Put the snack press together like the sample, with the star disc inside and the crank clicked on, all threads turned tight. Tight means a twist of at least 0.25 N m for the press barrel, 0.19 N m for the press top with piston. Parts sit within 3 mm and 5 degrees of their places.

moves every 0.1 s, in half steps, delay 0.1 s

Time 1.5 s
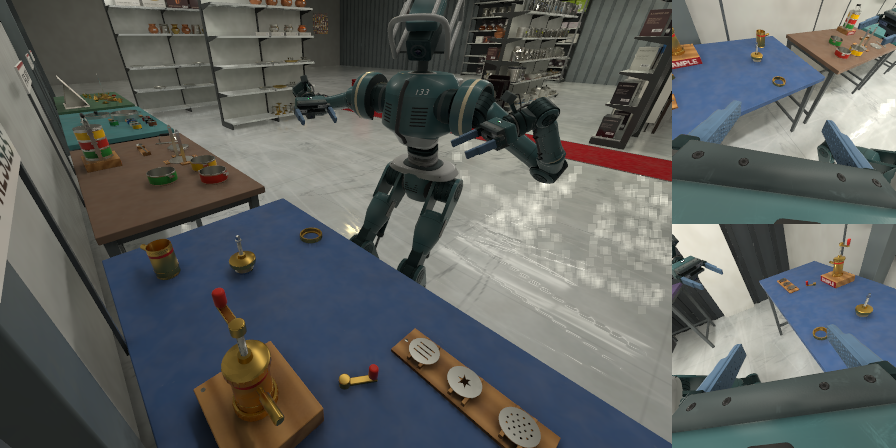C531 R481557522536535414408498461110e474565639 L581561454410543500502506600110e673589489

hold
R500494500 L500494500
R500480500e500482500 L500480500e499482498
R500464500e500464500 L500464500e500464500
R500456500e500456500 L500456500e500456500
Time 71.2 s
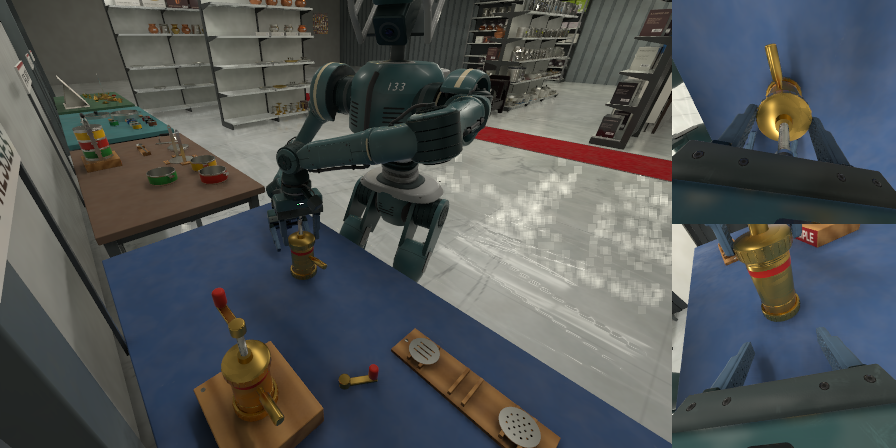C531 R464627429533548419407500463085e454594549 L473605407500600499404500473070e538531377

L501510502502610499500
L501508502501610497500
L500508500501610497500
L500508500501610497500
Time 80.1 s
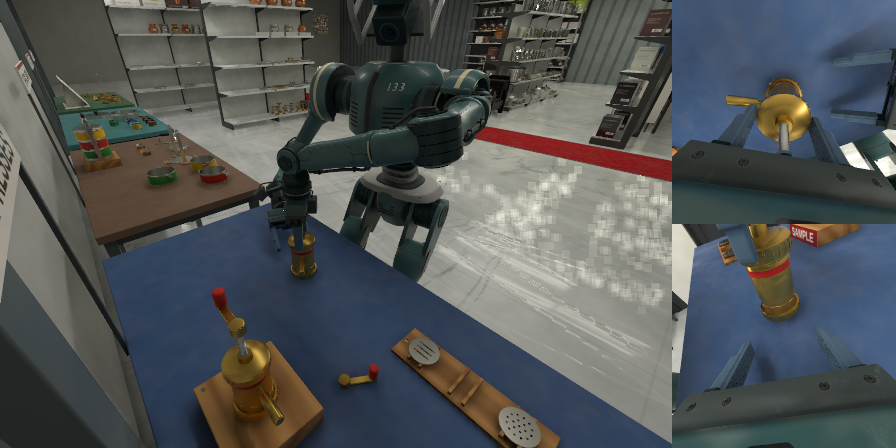C531 R464627429533548419407500463085e454594549 L473606407499600501510500600070e538532376

L504508499499610498500
L503508498499610498500e498498501
L503508498499610498500
L503508498499610498500
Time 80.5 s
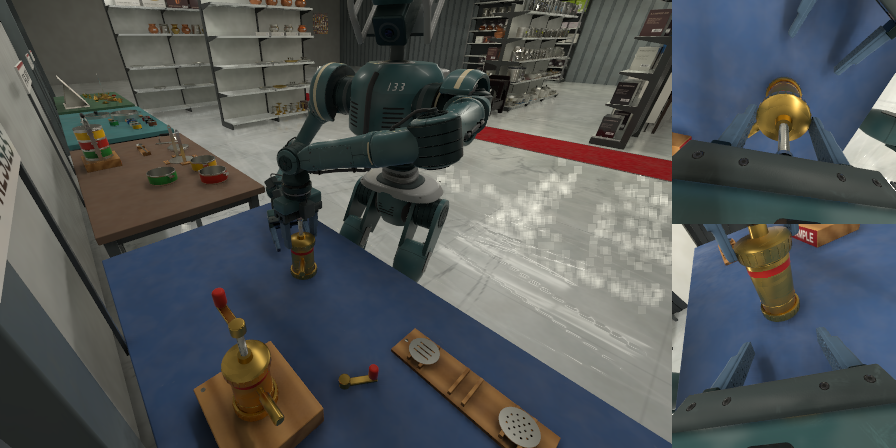C531 R464627429533548419407500463085e454594549 L473606408499600501579500561070e538532376

L503508498499610498500
L503508498499610498500
L503508498499610498500
L502506496501610497500
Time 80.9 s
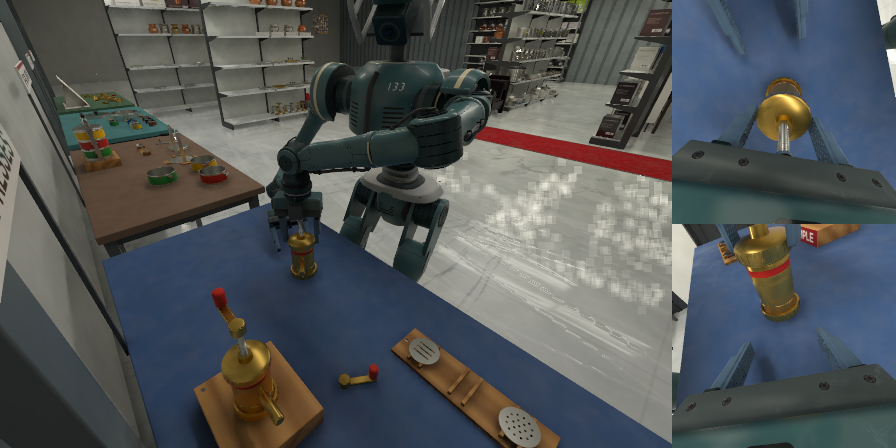C531 R464627429533548419407500463085e454594549 L473606408499600500599501484070e538532376

L501506497501610497500
L501506497499610498500
L502506499499610498500
L502506499499610498500
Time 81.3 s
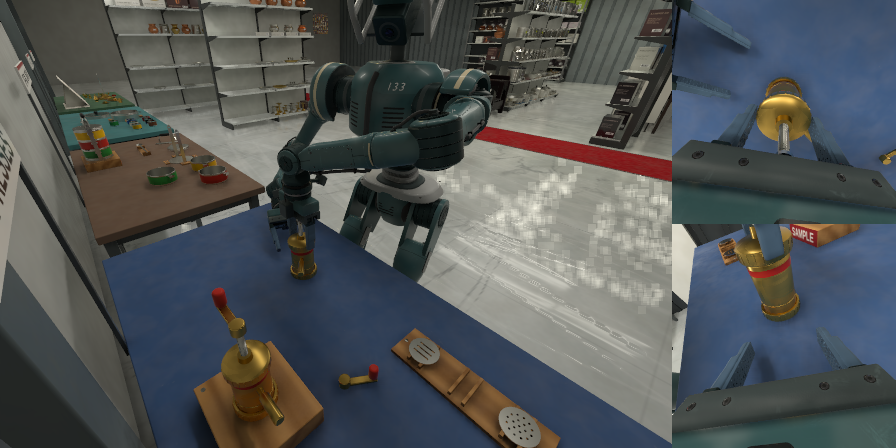C531 R464627429533548419407500463085e454594549 L473606407499600500555501417070e539533376

L500506500499610498500e495496503
L500506500499602498500
L501506502499566498500
hold
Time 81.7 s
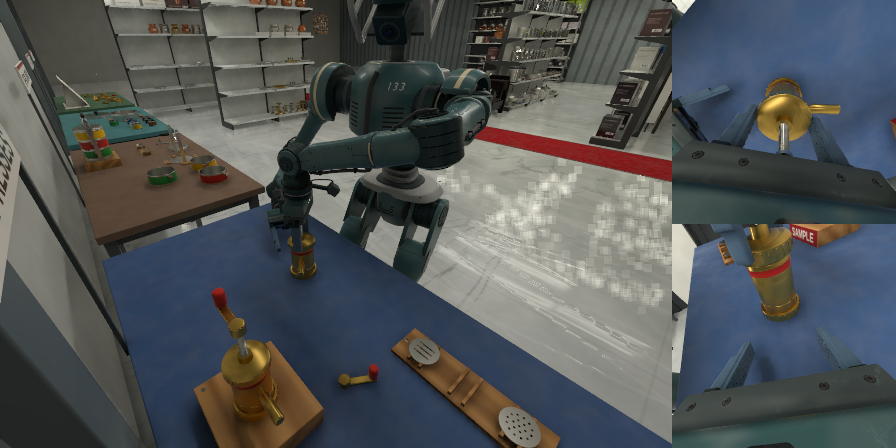C531 R464627429533548419407500463085e454594549 L473606407499600500480500402070e539533376

L501506502499506498500
hold
hold
L501506502500500500512
